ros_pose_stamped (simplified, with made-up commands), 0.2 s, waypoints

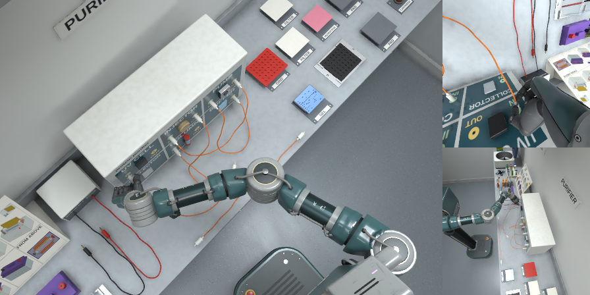R 663 177 197, 74 -46 -49, -7 67 -74, 3, tips 18 34 107, 19 57 108, 6 46 62, -10 43 56, -22 42 51. Base. Camera 292 161 1483, 20 -19 -96, -66 -76 1
pose: {position: {x: 0.6631, y: 0.1773, z: 0.1973}, orientation: {x: -0.196, y: 0.840, z: -0.355, w: 0.361}}
gripper: {position: 0.0029}
thumb: {thumb_x: 0.0178, thumb_y: 0.0335, thumb_z: 0.1069}
index: {index_x: 0.0185, index_y: 0.0573, index_z: 0.1085}
middle: {middle_x: 0.0062, middle_y: 0.0456, middle_z: 0.0619}
ring: {ring_x: -0.0100, ring_y: 0.0432, ring_z: 0.0557}
little: {little_x: -0.0218, little_y: 0.0418, little_z: 0.0507}
base: {forward: 0.0000, left: 0.0000, turn_left: 0.000}

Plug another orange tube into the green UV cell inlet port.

pose: {position: {x: 0.6700, y: 0.1762, z: 0.1979}, orientation: {x: -0.195, y: 0.840, z: -0.355, w: 0.361}}
gripper: {position: 0.0009}
thumb: {thumb_x: 0.0207, thumb_y: 0.0594, thumb_z: 0.0898}
index: {index_x: 0.0246, index_y: 0.0322, index_z: 0.0874}
middle: {middle_x: 0.0062, middle_y: 0.0456, middle_z: 0.0620}
ring: {ring_x: -0.0101, ring_y: 0.0433, ring_z: 0.0556}
little: {little_x: -0.0221, little_y: 0.0417, little_z: 0.0510}
